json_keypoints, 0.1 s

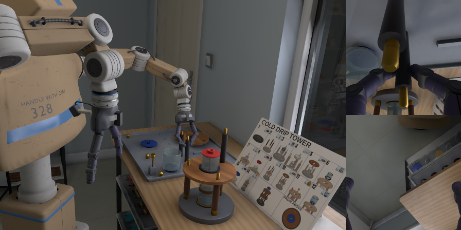R 366 -183 320, 0 0 -100, 0 100 0, 126, tips 0 -74 146, 0 74 147. L 419 490 97, 24 -35 -91, 83 56 0, 13, tips 0 15 145, 0 -14 146. Base. Camera 694 -810 687, -25 91 -33, 96 27 5
{"right": {"points": [365.8, -182.6, 439.5, 365.5, -255.8, 319.6, 365.5, -109.7, 319.4], "thumb": [0.0, -74.4, 146.1], "index": [0.0, 73.7, 146.7]}, "left": {"points": [390.5, 532.2, 205.4, 432.4, 499.4, 96.6, 405.1, 481.1, 96.5], "thumb": [0.0, 15.0, 144.9], "index": [0.0, -14.4, 145.9]}, "base": [0.0, 0.0, 0.000]}

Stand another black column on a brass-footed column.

{"right": {"points": [365.8, -182.9, 439.5, 365.6, -255.9, 319.5, 365.6, -109.8, 319.5], "index": [0.0, 73.6, 146.8]}, "left": {"points": [390.5, 532.2, 205.6, 427.1, 495.8, 96.8, 410.5, 484.7, 96.8], "thumb": [0.0, -10.0, 131.6], "index": [0.0, 22.2, 123.3]}}
